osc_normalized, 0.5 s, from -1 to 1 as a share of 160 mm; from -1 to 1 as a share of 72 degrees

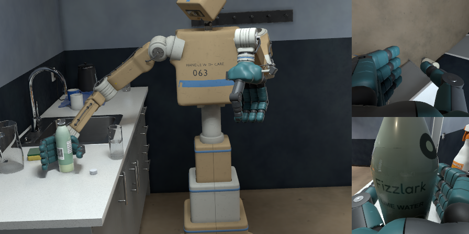R 488 -656 94, 99 10 -1, 10 -99 0, 122, tips 0 -78 180, 43 70 184, 14 70 184, -14 70 184, -43 70 184. L 761 76 320, 35 -8 -93, 78 -53 34, 49, tips 0 39 180, 43 -35 184, 14 -35 184, -14 -35 184, -43 -35 184. Camera 2326 -108 772, -96 -3 -28, -2 100 -5

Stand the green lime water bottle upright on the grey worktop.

[-0.399, -0.042, 0.097, 0.000, 0.000, 0.000, -0.54, 0.000, 0.060, 0.011, 0.000, 0.000, 0.000, 0.000, 0.000, 0.000, 0.000, 0.000, 0.000, 0.000, 0.000, 0.000, -0.003, 0.000, 0.002, 0.000, 0.000, 0.000, 0.38, 0.000, 0.000, 0.000, 0.000, 0.000, 0.000, 0.000, 0.000, 0.000, 0.000, 0.000, 0.000, 0.000, 0.000, 0.000]
